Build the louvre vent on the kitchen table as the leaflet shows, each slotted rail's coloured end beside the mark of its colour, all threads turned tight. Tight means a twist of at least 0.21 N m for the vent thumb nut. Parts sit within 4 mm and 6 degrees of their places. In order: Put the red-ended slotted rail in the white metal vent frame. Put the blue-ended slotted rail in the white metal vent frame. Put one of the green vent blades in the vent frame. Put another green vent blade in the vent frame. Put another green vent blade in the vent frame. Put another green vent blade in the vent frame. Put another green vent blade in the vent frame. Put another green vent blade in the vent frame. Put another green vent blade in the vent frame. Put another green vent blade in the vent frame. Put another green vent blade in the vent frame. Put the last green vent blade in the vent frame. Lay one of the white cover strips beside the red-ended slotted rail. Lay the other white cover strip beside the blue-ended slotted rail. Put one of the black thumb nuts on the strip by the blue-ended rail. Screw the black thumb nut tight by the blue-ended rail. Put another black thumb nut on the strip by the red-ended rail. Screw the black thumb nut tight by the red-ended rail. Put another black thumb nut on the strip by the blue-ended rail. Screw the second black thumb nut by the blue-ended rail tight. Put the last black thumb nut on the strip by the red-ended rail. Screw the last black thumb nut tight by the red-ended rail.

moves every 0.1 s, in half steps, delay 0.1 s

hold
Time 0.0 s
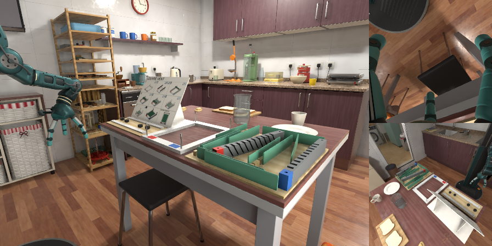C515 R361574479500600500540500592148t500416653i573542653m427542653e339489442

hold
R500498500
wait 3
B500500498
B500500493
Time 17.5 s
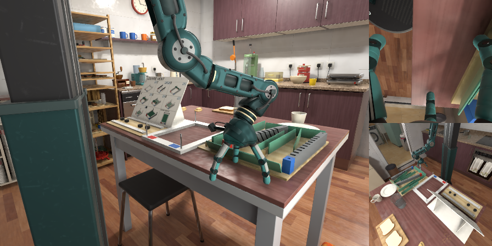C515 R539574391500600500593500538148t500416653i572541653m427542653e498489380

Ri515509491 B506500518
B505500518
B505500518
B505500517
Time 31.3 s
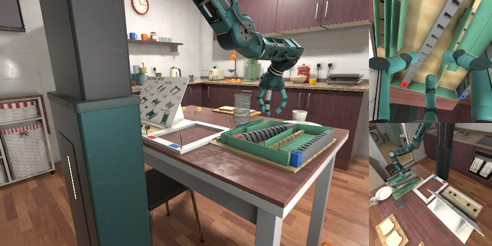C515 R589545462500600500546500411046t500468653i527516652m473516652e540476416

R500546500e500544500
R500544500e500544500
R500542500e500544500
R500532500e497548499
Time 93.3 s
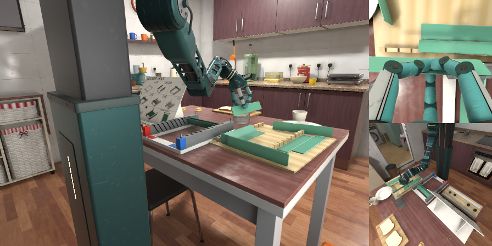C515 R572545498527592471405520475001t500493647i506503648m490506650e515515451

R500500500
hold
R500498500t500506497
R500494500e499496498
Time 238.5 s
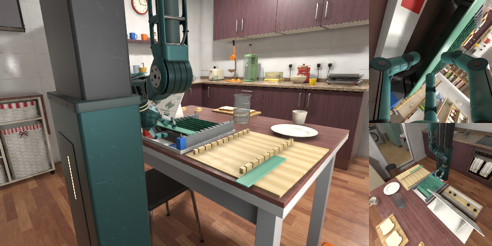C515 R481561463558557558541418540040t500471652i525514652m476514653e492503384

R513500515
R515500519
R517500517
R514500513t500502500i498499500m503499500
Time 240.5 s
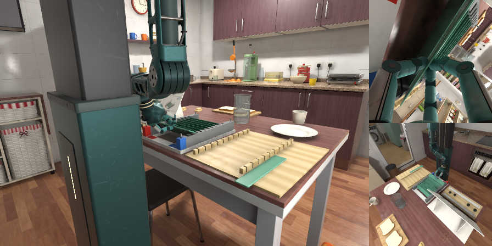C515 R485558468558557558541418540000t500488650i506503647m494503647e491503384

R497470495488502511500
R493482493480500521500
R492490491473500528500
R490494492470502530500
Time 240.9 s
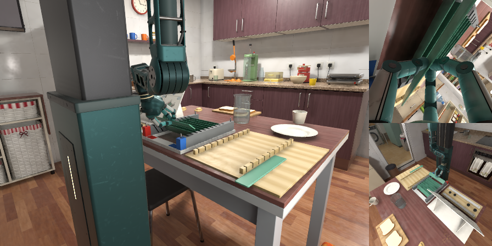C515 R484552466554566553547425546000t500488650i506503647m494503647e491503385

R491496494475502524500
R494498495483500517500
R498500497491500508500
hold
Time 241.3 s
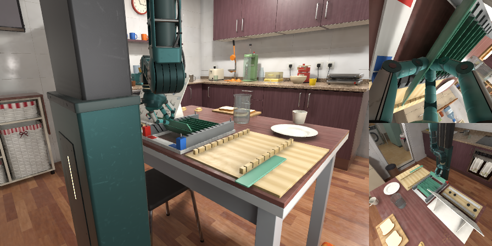C515 R482552465541582540559443557000t500488650i506503647m494503647e489503389

hold
hold
R502504503498502504500
R505508507496502508500
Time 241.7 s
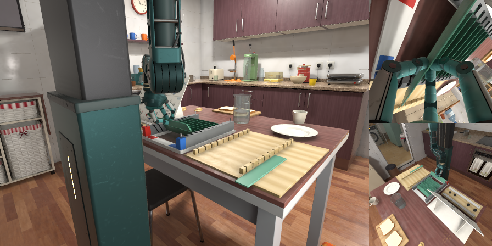C515 R482552464540583539560444558000t500488650i506503647m494503647e489503390

R508512509
R508516509498500504500
R510518508
R510518508
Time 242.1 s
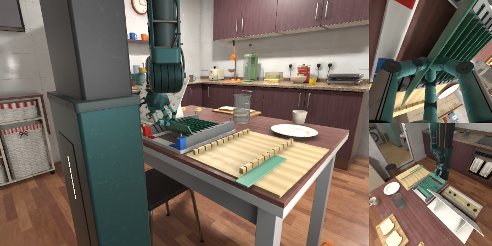C515 R483555466537585536562448558000t500488650i506503647m494503647e488503391

R511524509
R514530513
R515530514
R512526514
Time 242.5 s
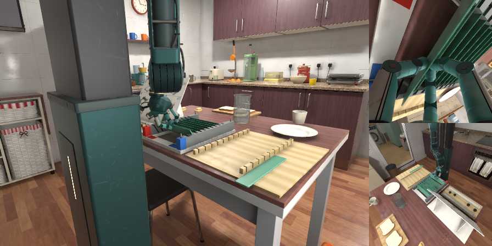C515 R486560468537586536563449559000t500488650i506503647m494503647e488503393

R507516507
hold
hold
hold
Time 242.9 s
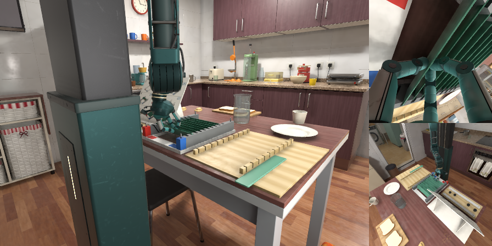C515 R487563470537586536563448559000t500488650i506503647m494503647e488503394

R500500500t500515492i486492490m515492490
Rt500505498i495497497m505497497
Rt500499500i501500500m499500500
Rt500499500
Rt500499500i501501500m499501500
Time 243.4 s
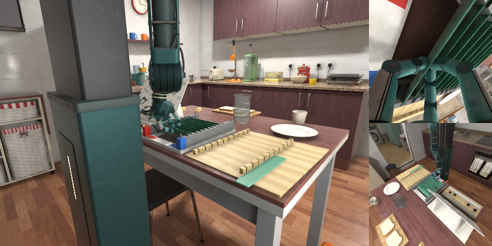C515 R487563470537586536563448559002t500487651i506504648m494504648e488503394

Rt500499499i502501499m498501499
Rt500497499i503501500m498501500
Rm498501500
hold
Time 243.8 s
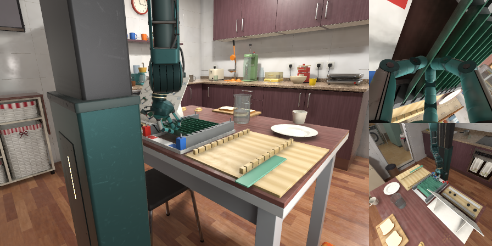C515 R487563470537586536563448559006t500485650i508505647m492505648e488503394

Rt500498501i505503502m495503502
Rt500497502i507504503m493504503
Rt500496502i507504504m492504504
Ri506503503m494503503
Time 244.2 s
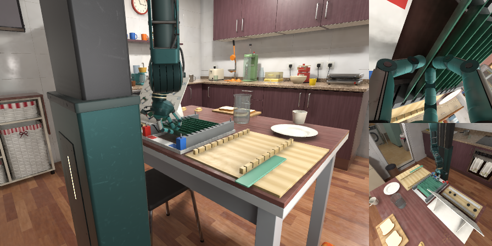C515 R487563470537586536563448559015t500481651i513507649m487507649e488503394

Rt500498501m496502502
hold
R499498498
R494486495
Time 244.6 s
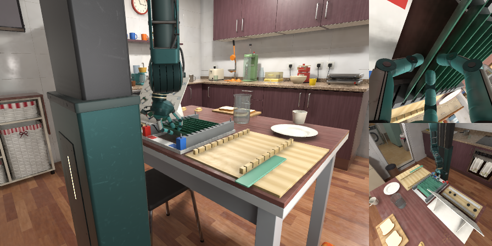C515 R487563470537586536563448559026t500478652i518510652m482511652e488503394

R489470488
R490444485498502501500
R496426481497508502500t500497500i503502501m497502500
R522444465497530509500t500492500i508505501m492504500
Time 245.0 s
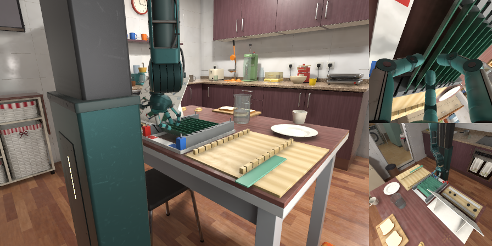C515 R486555467537586535563449558026t500478652i518511652m481511652e488503393

R550478449494552516500t500486500i513507500m488507500
R567500439493566522500t500483500i515509500m485509500
R569504438496568522500t500486500i513507500m487507500
R566508433498566521500
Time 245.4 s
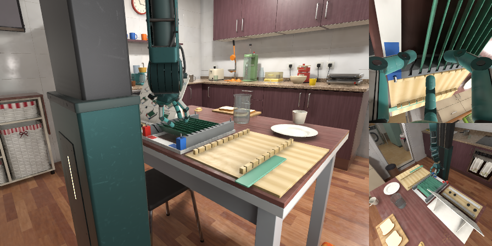C515 R495551457535592519586460533057t500462653i531518652m469518653e489503388

R563508430499566520500
R562508428502566520500
R564508427505566521500
R563510425506566520500
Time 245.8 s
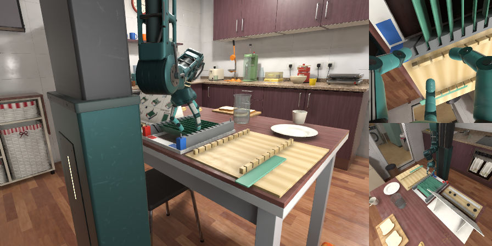C515 R508552442526597505596475489069t500457653i537521653m463521652e485503379

R564510424508566519500
R561510424510566518500
R560510422513566515500
R560510422515566514500
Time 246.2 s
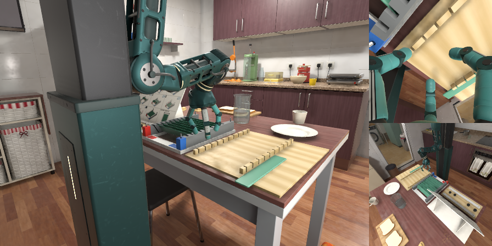C515 R521554426512599502583491445069t500457653i537521653m463522652e475501378

R562510421516564513500
R562510421517564510500
R561510419517566507500
R559510420518566505500
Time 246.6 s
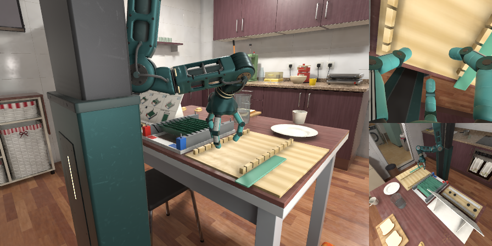C515 R533556411505599512550507414069t500457653i537521653m463522652e472501387

R559512420519566504500
R555514425520562501500
R548520433516554499500
R531528454509536499500
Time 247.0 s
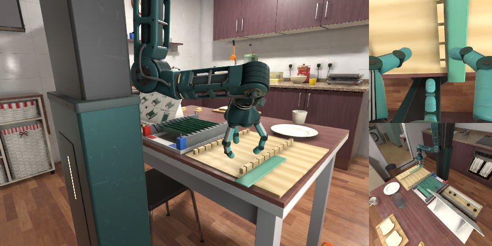C515 R543558397509597522512521403069t500457653i537521653m463522652e479502393

R515532480503518498500
R505522494
hold
hold
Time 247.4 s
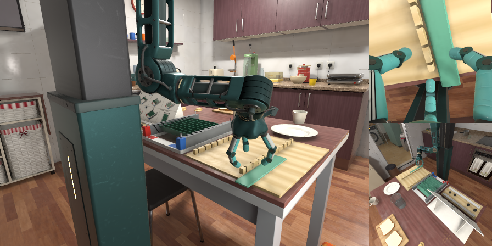C515 R548563391514596525495526404069t500457653i537521653m463522652e482503393

hold
R500512500
R500524500
R500530500
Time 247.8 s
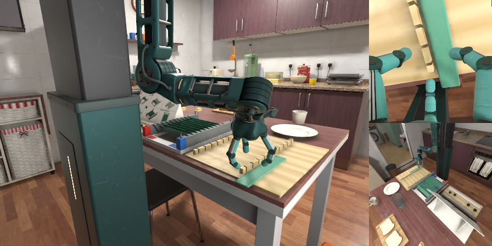C515 R548565391514596524495525403069t500457653i537521653m463522652e482503393

R503528498
R510518490
R519506485
R521500481
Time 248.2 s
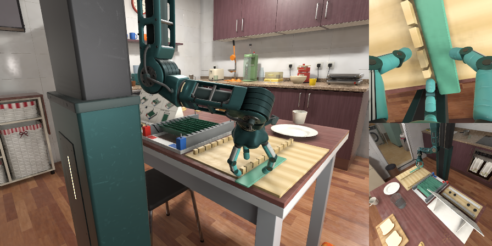C515 R549570390514596524495525403069t500457653i537521653m463521652e484503392

R520500484
R525500490
R528500502
R531500510
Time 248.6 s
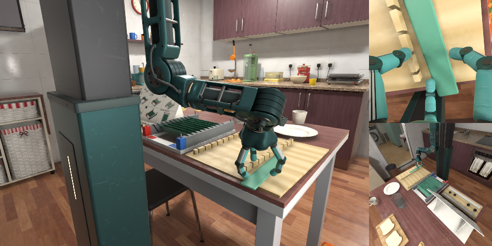C515 R554570387514596524495525403069t500457653i537521653m463522652e488503389

R532500514
R533498516
R533500516
R532500514500500500500
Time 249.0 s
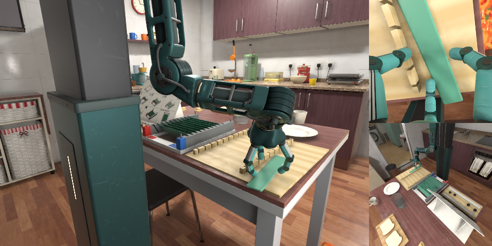C515 R560570391514596524495525403070t500457653i537521653m463522652e493503387

R532500514
R533500516
R533500516
R530500516
